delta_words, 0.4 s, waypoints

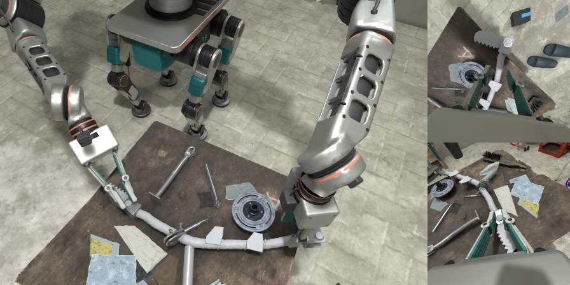R -190 694 359, 50 61 -61, -77 0 -63, 17. L 195 656 271, 0 100 0, 12 0 -99, 46. Camera 750, 3 79 61, 100 -4 0

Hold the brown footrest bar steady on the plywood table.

R tipaway 0 open 13 L left 4 down 10 near 1 tipaway 0 close 10
